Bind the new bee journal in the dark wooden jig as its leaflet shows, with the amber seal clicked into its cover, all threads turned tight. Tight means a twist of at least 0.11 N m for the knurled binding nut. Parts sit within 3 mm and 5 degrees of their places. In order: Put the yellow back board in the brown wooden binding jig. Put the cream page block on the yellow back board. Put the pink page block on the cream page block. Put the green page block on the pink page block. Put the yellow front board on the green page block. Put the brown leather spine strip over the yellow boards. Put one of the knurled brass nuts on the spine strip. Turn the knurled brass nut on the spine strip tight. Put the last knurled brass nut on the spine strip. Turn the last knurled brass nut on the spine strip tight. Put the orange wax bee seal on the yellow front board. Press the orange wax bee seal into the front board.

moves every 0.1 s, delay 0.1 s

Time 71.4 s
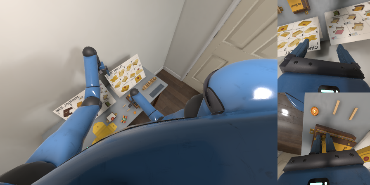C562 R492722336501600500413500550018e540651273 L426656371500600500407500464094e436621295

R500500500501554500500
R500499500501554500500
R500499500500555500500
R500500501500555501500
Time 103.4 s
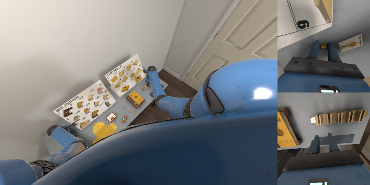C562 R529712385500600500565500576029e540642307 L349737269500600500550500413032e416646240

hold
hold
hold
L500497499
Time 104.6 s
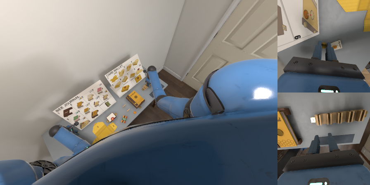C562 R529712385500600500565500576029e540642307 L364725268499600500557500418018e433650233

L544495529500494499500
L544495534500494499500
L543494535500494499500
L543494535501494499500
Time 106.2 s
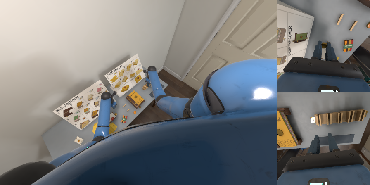C562 R529712385501600500565500576029e540642307 L442715327500600499583500444018e444650246

L544493536501494499500
L543494535500494499500
L540494533500495500500
L537495530501495500500
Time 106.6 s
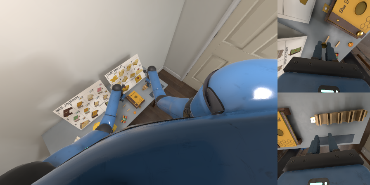C562 R529712385501600500565500576029e540642307 L463713344499600499588500452018e451643266

L530498524501496499500
L523500519500497499500
L515503512
L509505507500499500500
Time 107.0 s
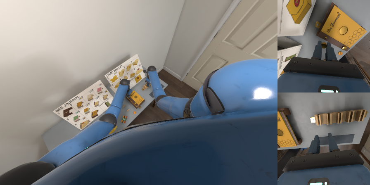C562 R529712385500600500565500576029e540642306 L474713352500600499590500456018e456636277

L504504503
L501502501
hold
hold
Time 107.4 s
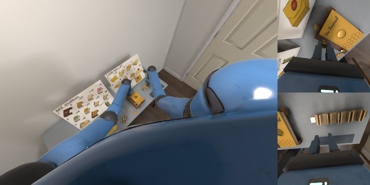C562 R529712385500600500565500576029e540642307 L475714353500600499590500457018e457635278

hold
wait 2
L499504500
L499509499501500500500
L500511499
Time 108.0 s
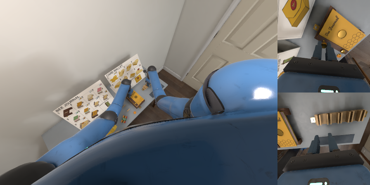C562 R529712385500600500565500576029e540642307 L475716353500600500590500457018e457635279

L500511499
L500509500
L500507500
L500505500
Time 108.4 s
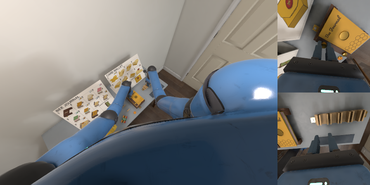C562 R529712385500600500565500576029e540642307 L475721353500600500590500457018e458633280

L500504500
L500503500
L500503499500504500500
L500501500500523500500
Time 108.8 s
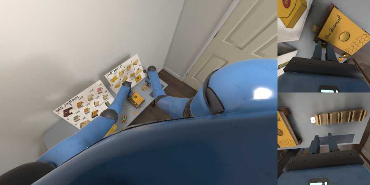C562 R529712385500600500565500576029e540642307 L475722353500600500590500456018e458633281

L500501500500543500500
L500501500500553500500
L500501500500555500500
L500501500500555500500
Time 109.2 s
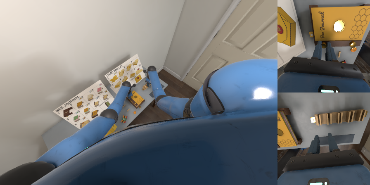C562 R529712385500600500565500576029e540642307 L475722353500600500536500407018e458633281

L500501500500555500500
L500501500500555500500
L500501500500555500500
L500501500500555500500
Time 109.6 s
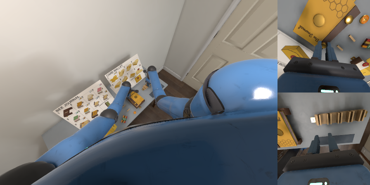C562 R529712385500600500565500576029e540642307 L475722353500600500455500411018e458633281

L500501500500555500500
L500501500500555500500
L500501500500555500500
L500501500500555500500
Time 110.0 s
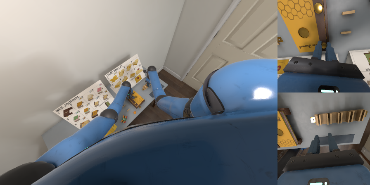C562 R529712385500600500565500576029e540642307 L475722353500600500407500464018e458633281

L500501500500555500500
L500501500500555500500
L500501500500555500500
L500501500500555500500
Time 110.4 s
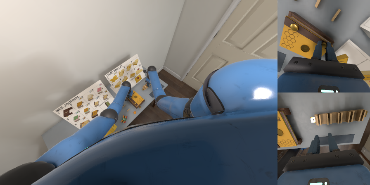C562 R529712385500600500565500576029e540642307 L475722353500600500416500554018e458633282

L500501500500555500500
L500501500501555500500
L500501500501555500500
L500501500500555500500
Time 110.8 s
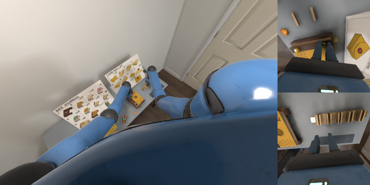C562 R529712385500600500565500576029e540642307 L475722353500600500483500599018e458633281

L500501500500555500500
L500501500500555500500
L500501500500555500500
L500501500500555500500
